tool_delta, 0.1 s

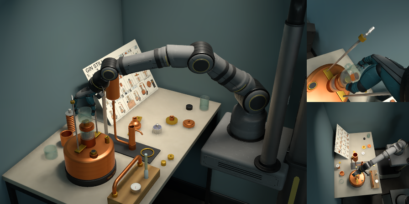R -257 817 1250, 0 100 0, -96 0 27, 50, tips 13 8 105, 18 71 105, 4 70 105. Base. Camera 1841, 0 53 85, 100 0 0

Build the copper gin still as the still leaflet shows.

R499501506501499500485t501511499i499492500m500497499
